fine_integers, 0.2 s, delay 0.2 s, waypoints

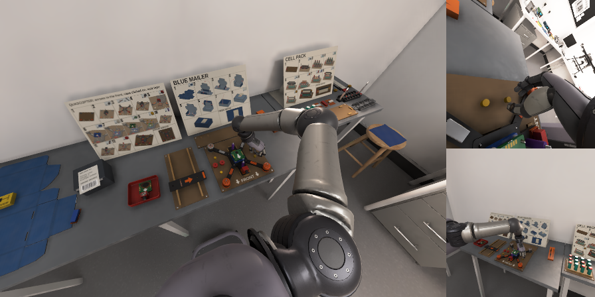R 437 -334 38, 0 0 -100, -70 -71 0, 25, tips 13 21 105, 20 58 106, 5 58 105, -8 34 56. Base. Head -22 55. Camera 118 -29 664, 53 -21 -82, -38 -93 0
43718,-33404,3823,-29039,11976,53,2501,1272,2058,10458,1973,5802,10559,511,5836,10494,-836,3374,5567,0,0,0,-3847,9614

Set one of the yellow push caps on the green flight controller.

43584,-33430,2179,-29054,11932,42,2450,1288,2085,10490,1954,5762,10489,511,5736,10494,-834,3375,5578,-15,-43,2,-3845,9613
